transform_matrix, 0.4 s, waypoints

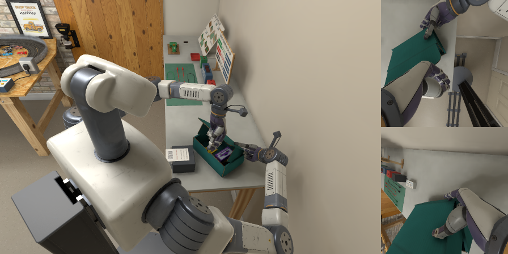R 618 -94 125, -11 96 -26, 66 -12 -74, 96, tips 15 -6 123, 24 105 125, 6 105 126, -10 40 67, -22 39 60. L 417 -48 249, -77 -7 -64, -64 12 76, 0, tips 16 -42 124, 23 -54 125, 6 -49 125, -10 -41 60, -22 -41 55. Base. Camera -76 -330 915, 55 44 -71, 67 -74 5
right matrix: 0.742 0.660 -0.114 0.618 0.257 -0.125 0.958 -0.094 0.619 -0.741 -0.262 0.125; gripper: 0.096; thumb: 0.015 -0.006 0.123; index: 0.024 0.105 0.125; middle: 0.006 0.105 0.126; ring: -0.010 0.040 0.067; little: -0.022 0.039 0.060
left matrix: -0.022 -0.640 -0.768 0.417 -0.990 0.118 -0.071 -0.048 0.136 0.759 -0.637 0.249; gripper: 0.000; thumb: 0.016 -0.042 0.124; index: 0.023 -0.054 0.125; middle: 0.006 -0.049 0.125; ring: -0.010 -0.041 0.060; little: -0.022 -0.041 0.055
base: 0.000 0.000 0.000

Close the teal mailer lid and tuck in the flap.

right matrix: 0.740 0.663 -0.116 0.618 0.258 -0.120 0.959 -0.093 0.621 -0.739 -0.260 0.124; gripper: 0.095; thumb: 0.013 -0.006 0.124; middle: 0.006 0.104 0.125; ring: -0.010 0.041 0.067; little: -0.021 0.039 0.060
left matrix: -0.024 -0.684 -0.729 0.414 -0.989 0.123 -0.083 -0.047 0.147 0.719 -0.679 0.214; thumb: 0.016 -0.045 0.123; middle: 0.006 -0.048 0.124; little: -0.020 -0.040 0.055
